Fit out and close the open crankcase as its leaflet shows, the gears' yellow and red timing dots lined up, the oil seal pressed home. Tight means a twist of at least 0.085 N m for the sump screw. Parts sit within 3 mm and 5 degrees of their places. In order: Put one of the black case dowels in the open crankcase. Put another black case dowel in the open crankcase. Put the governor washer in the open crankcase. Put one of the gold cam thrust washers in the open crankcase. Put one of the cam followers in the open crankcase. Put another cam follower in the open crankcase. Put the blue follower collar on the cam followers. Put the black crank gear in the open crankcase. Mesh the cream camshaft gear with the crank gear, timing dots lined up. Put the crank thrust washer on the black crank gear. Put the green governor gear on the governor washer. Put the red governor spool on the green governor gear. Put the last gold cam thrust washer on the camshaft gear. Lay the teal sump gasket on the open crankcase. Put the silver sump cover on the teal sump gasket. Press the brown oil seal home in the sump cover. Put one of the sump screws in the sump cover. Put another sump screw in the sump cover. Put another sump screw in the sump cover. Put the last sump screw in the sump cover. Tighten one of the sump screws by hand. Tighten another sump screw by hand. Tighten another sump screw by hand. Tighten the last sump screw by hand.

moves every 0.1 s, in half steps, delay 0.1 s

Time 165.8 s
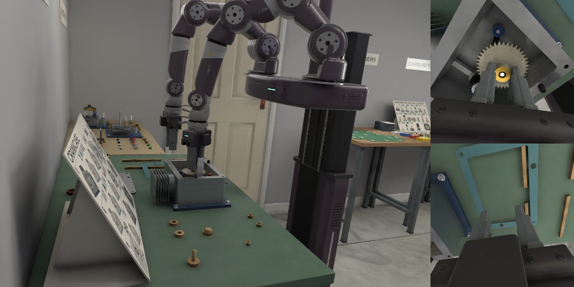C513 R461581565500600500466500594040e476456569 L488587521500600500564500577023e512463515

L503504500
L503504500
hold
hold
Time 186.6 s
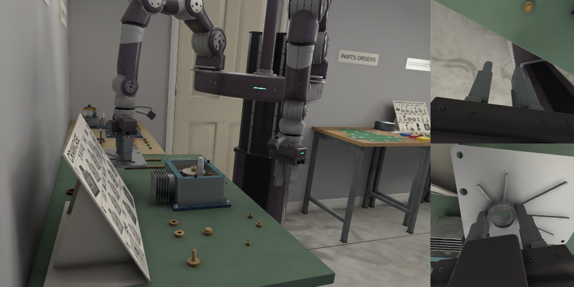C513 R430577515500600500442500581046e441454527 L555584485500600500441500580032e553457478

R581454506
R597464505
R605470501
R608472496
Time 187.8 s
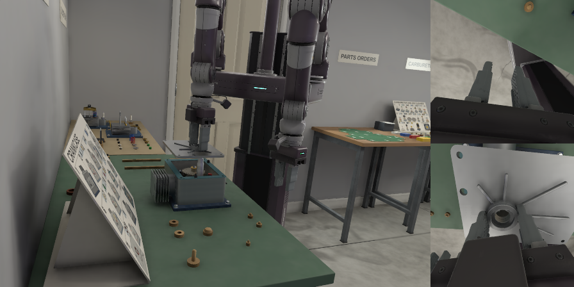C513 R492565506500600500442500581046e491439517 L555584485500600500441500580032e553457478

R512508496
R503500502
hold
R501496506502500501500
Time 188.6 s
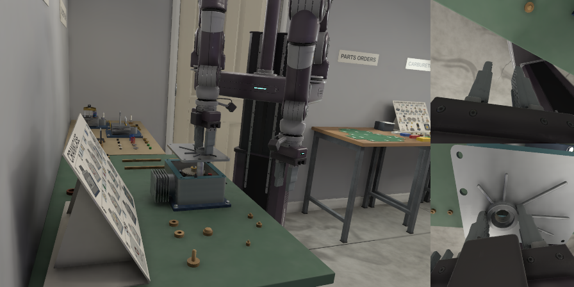C513 R494566505501600500442500581046e493440518 L555584485500600500441500580032e553457478

hold
hold
hold
hold
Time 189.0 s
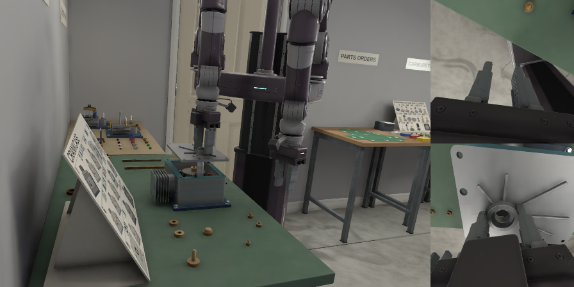C513 R493566506500600500442500581046e493441519 L555584485500600500441500580032e553457478

hold
R499494504
R498494506
hold
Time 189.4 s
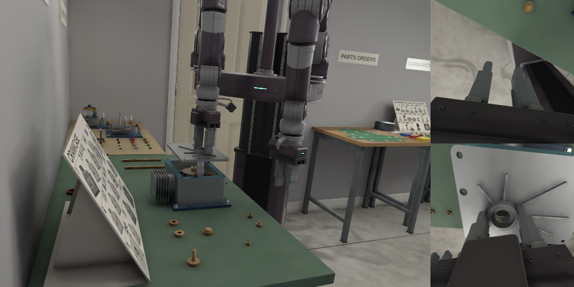C513 R493566506500600500442500581046e493441519 L555584485500600500441500580032e553457478

hold
hold
R496496499
R492496497502502501500
R494498498
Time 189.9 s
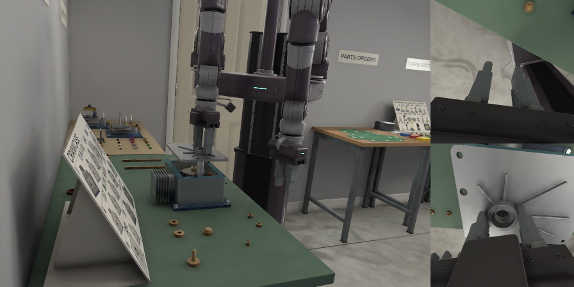C513 R492566506500600500442500581046e492441519 L555584485500600500441500580032e553457478

R497500500
R500506503
R500510503
R500520503
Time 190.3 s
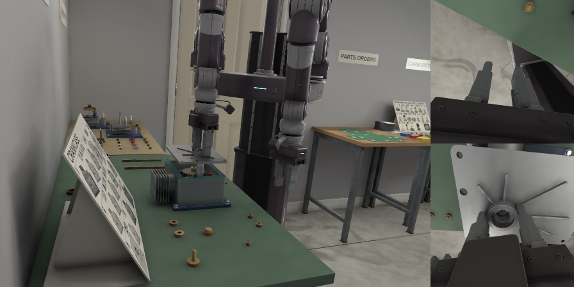C513 R492568505500600500442500582046e492442518 L555584485500600500441500580032e553457478

R500528503
R500532503
R499532504
R499522504
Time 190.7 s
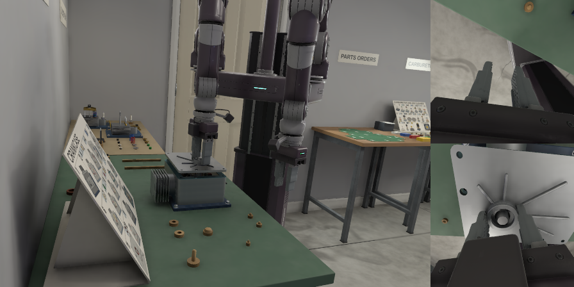C513 R492577505500600500442500582046e492451515 L555584485500600500441500580032e553457478

R500510503
R500502503
Re495502524
Re496502527
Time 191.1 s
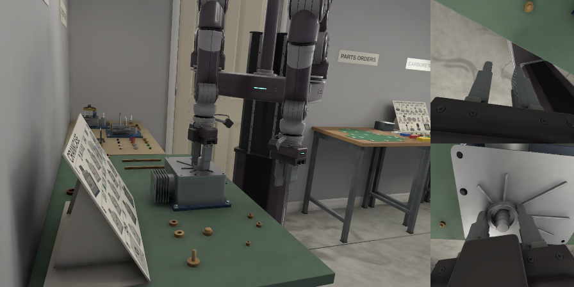C513 R492579505500600500442500582046e492453515 L555584485500600500441500580032e553457478

Re497500522
hold
hold
hold
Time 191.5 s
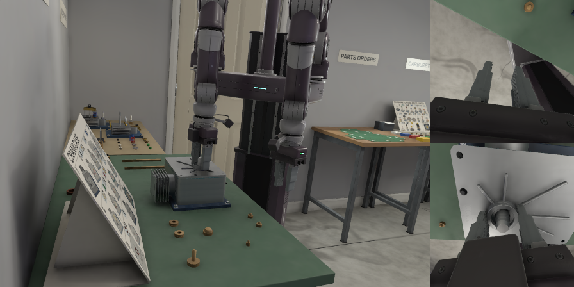C513 R492579505500600500442500582046e492453518 L555584485500600500441500580032e553457478

R499500504500500500514
hold
hold
hold
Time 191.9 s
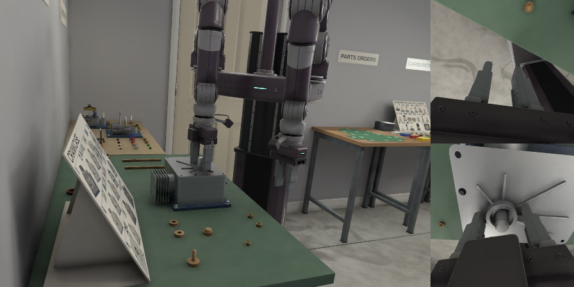C513 R492579505500600500443500582060e492453518 L555584485500600500441500580032e553457478

R500496500
R500478500
R499458502
R490450503498500499497
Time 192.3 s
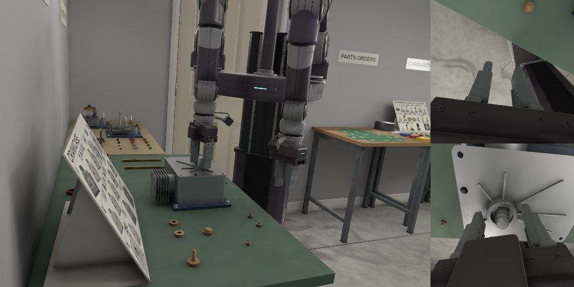C513 R492576505500600500442499582060e492452519 L555584485500600500441500580032e553457478

R478452507
R449466510500504500500
R419478511
R403482510502506501500
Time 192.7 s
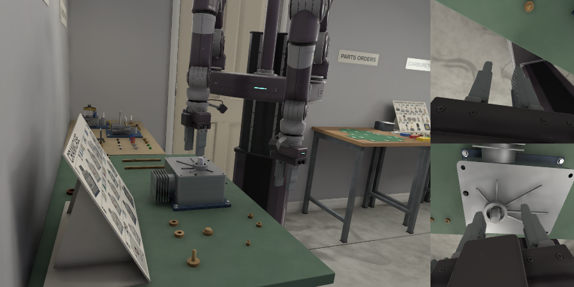C513 R484567507500600500444500583057e487443523 L555584485500600500440500580032e553457478

R394482508502506501500
R391484509500506500500
R389482505500506500500
R391482502500508503500
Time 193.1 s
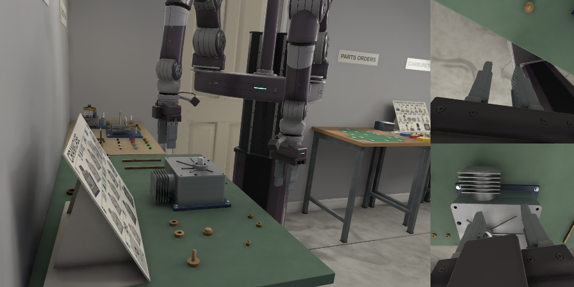C513 R461564508501600500447501585057e471440527 L555584485500600500440500580032e553457478

R391482499500508503500
R390484493500506503500
R389484490500506503500
R390482486500506503500
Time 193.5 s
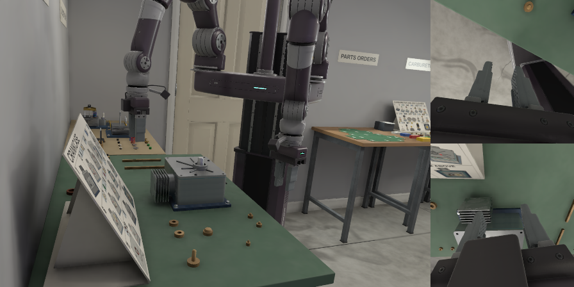C513 R437560506501600500452501587057e457440531 L555584485500600500440500580032e553457478

R391482482500506503500
R392484480500506503500
R393486478500506503500
R395490475500506503500
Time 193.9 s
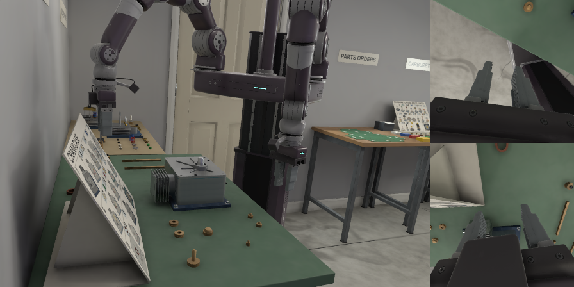C513 R411556501501600500456500590057e444446532 L555584485500600500441500580032e553457478

R402498472499506502500
R423510477499506502500
R452524485
R476552493
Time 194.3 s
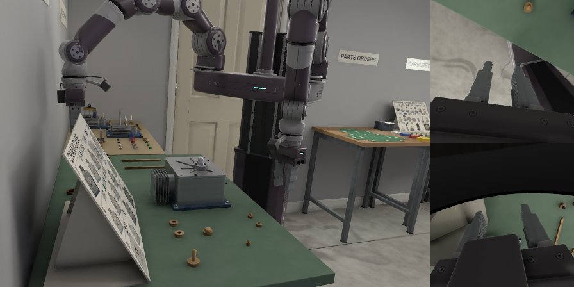C513 R395557497501600500459500591057e437454531 L555584485500600500441500580032e553457478

R494580498
R502600501
R503608500
R502608501
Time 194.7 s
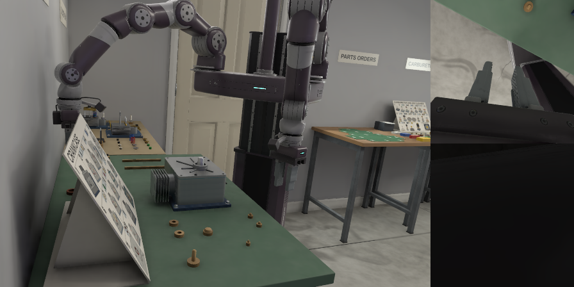C513 R393578496500600500459500591057e432474529 L555584485500600500441500580032e553457478

R502602501
R503580502
R504556501
R503528500
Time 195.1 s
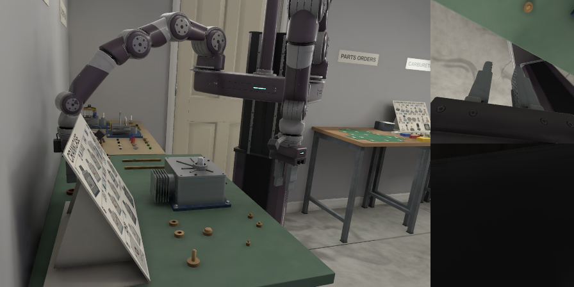C513 R393594496500600500459500591057e432488528 L555584485500600500441500580032e553457478

hold
hold
R502498501500500500500
hold
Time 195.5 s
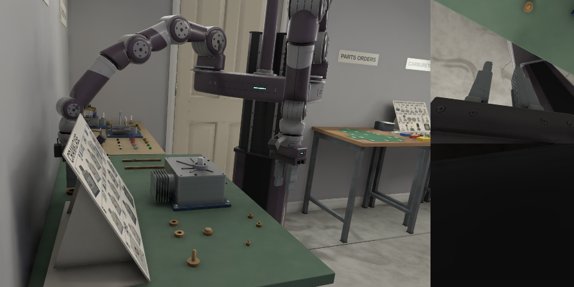C513 R393597496500600500459500591057e432492528 L555584485500600500441500580032e553457478

hold
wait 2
R503498500
hold
R503498500
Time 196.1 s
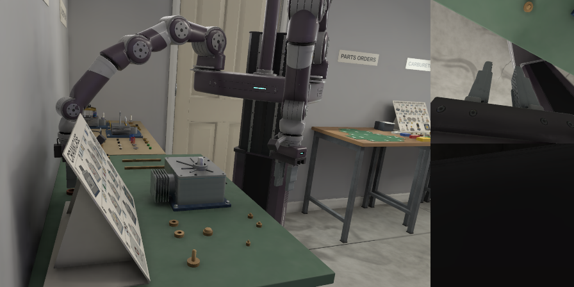C513 R393597496500600500459500591057e432493528 L555584485500600500441500580032e553457478

hold
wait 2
R502514501500500500491
R502530504
R502528504
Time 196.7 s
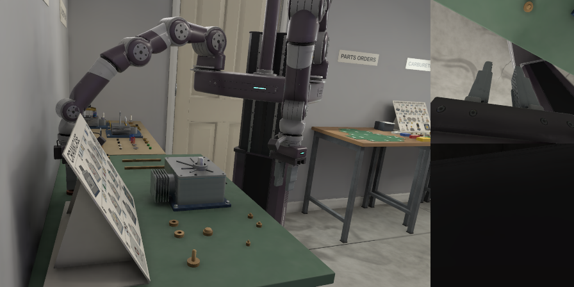C513 R393599496500600500459500591048e433494528 L555584485500600500441500580032e553457478

R502514501
R502510501
R502510501
hold
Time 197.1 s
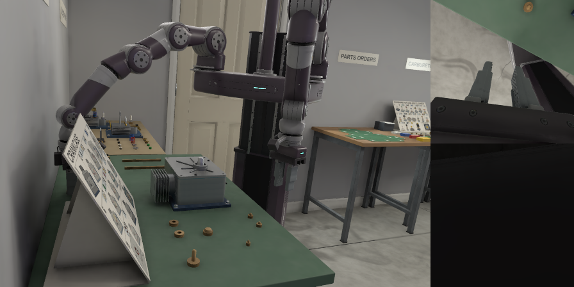C513 R393603496500600500459500591048e433500529 L555584485500600500441500580032e553457478

hold
hold
R502498501500500500460
R502498501500500500460
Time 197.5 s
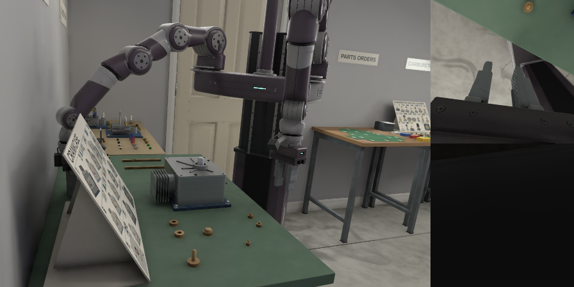C513 R393604496500600500459500591034e433501529 L555584485500600500441500580032e553457478

R502498501500500500466
hold
R502486501
R502468501
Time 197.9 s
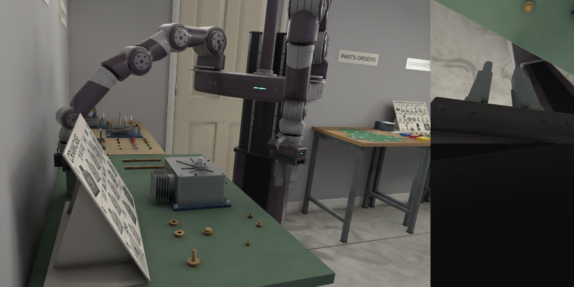C513 R393603496500600500459500591033e433500529 L555584485500600500441500580032e553457478

R508456506
R521452512500498500500
R541454522500496500500
R566460534500494500500
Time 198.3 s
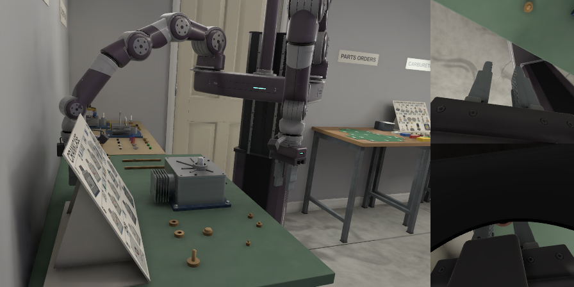C513 R397594498499600500458500591033e433485528 L555584485500600500441500580032e553457478

R585466543501492498500
R595466545501490498500
R599466540501490498500e544438507
R601466534501490498500
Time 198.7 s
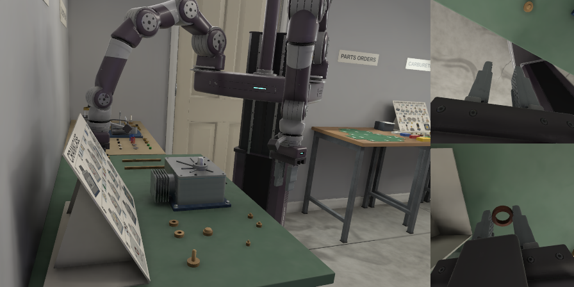C513 R413588506499600499453500588033e438472529 L555584485500600500441500580032e553457478

R601468530501490498500
R602468525501490498500
R602466518501490498500
R604466512501488498500
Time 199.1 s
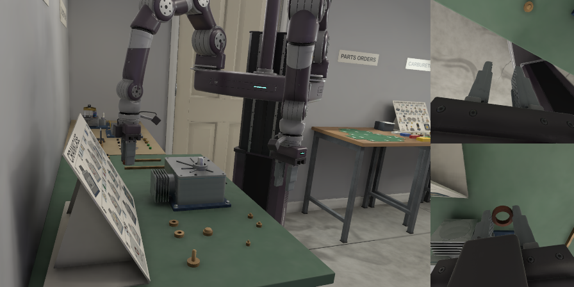C513 R438580512499600500446500584033e452457529 L555584485500600500441500580032e553457477

R605468508501488498500
R604468502501490498500
R604468495501490498500
R605470491500490497500
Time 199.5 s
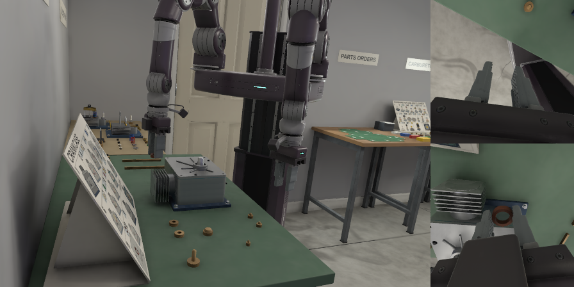C513 R457574513499600500440499580033e463450527 L555584485500600500441500580032e553457477

R605472486500490497500
R603472479501490498500
R596474475501490498500
R586478475501490498500
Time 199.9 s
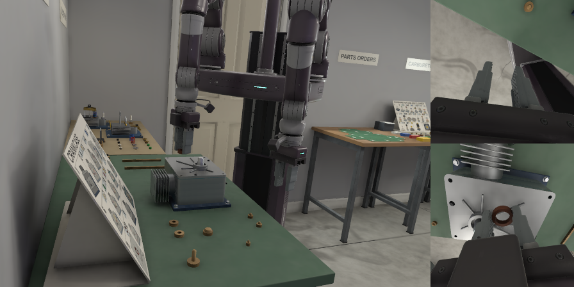C513 R482567508499600500434499575033e484443524 L555584485500600500441500580032e552457477

R568490480500492497500
R542504486
R521510495
R508506499
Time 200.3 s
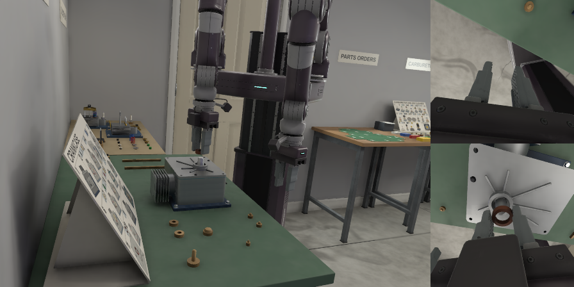C513 R492567505500600500431500572033e491442523 L555584485500600500441500580032e552457477

hold
hold
hold
hold
hold
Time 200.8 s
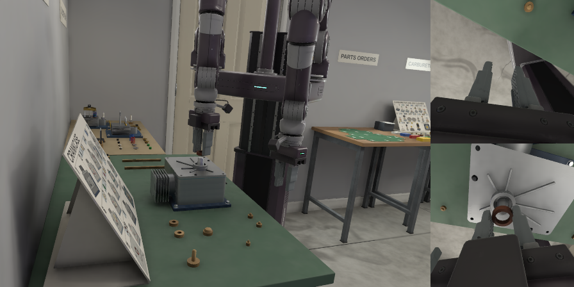C513 R492568505500600500431500572033e492443523 L555584485500600500440500580032e553457477

R498500503
hold
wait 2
R499504502
R499510502
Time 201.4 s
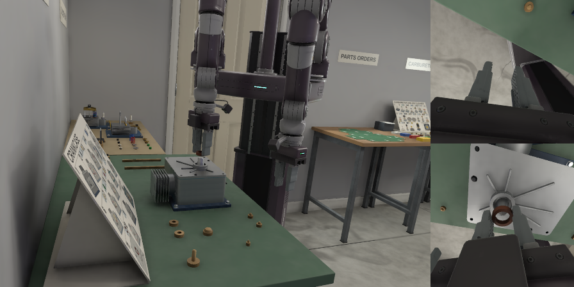C513 R492568505500600500431500572033e491444522 L555584485500600500441500580032e553457477

R499514502
R500518503
R500526503
R500530503
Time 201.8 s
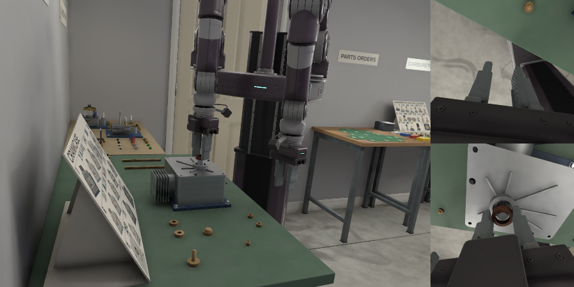C513 R492572505500600500431500572033e491446521 L555584485500600500441500580032e553457477

R500526500
R500516503
R500506503
hold
